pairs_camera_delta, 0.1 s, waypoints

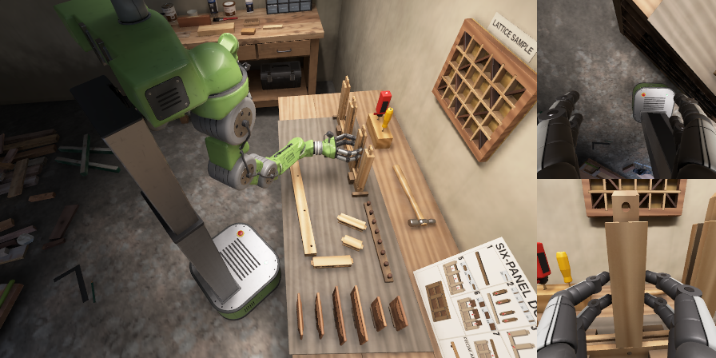R 373 -133 1123, 100 -1 -8, -4 78 -62, 43, tips 19 -29 146, 18 30 146, -18 30 146, -18 -28 145. L -144 -394 1293, 8 62 78, 65 57 -51, 126, tips 18 74 147, 18 -74 147, -18 -74 147, -18 74 147. Base. Camera 989, -8 -62 -78

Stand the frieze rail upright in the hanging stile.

R: position x=+0 y=+0 z=+0 rotation rx=+0.4 ry=+0.0 rz=+0.0 grip=+9 thumb thumb_x=+0 thumb_y=-4 thumb_z=+0 index index_x=+0 index_y=+5 index_z=+0 middle middle_x=+0 middle_y=+4 middle_z=+0 ring ring_x=+0 ring_y=-6 ring_z=+1 | L: position x=+0 y=+0 z=+0 rotation rx=+0.1 ry=+0.0 rz=+0.0 | base forward=+0 left=+0 turn_left=+0.0
